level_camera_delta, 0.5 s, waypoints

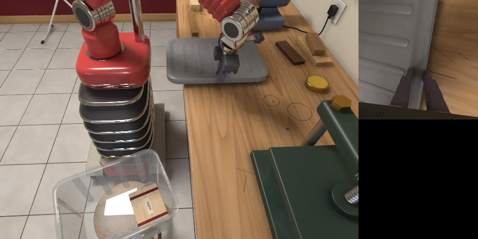R 158 571 673, -2 95 31, 5 31 -95, 24. Camera 1470, 0 78 63, 100 -1 0

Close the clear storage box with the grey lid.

R471463487502518500476
